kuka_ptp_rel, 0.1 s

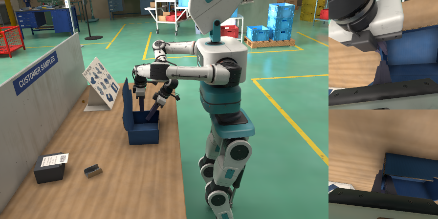R joints 91 23 -121 124 39 -79 119, 440 -93 42, 58 -3 -82, 5 100 0, 10. L joints 97 2 -107 78 101 -63 70, 473 -90 99, 6 -20 -98, 7 98 -20, 0. Torso joints 388. Base. Camera 370 1442 820, -2 -90 -43, -100 5 -6

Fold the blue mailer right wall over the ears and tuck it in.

R: PTP_REL {A1 0.00, A2 -0.03, A3 0.02, A4 -0.05, A5 0.04, A6 0.01, A7 -0.03}
R: GRIP(8.1)
L: PTP_REL {A1 -0.01, A2 0.02, A3 0.01, A4 -0.02, A5 0.02, A6 0.00, A7 -0.05}
